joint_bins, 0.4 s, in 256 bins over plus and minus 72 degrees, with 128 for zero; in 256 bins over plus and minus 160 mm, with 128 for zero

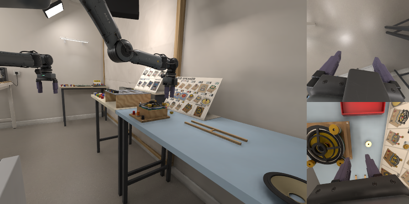R joints 21 19 41 63 16 -92 75, 410 -645 933, 0 1 -100, 69 -73 -1, 42. L joints 0 1 -11 99 3 -99 7, 428 180 927, 0 0 -100, 0 -100 0, 94. Torso joints 607. Camera -510 -545 1055, 98 0 -18, 1 -100 4

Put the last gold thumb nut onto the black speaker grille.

133 134 130 117 96 131 87 114 128 128 128 128 128 128 128 255 128
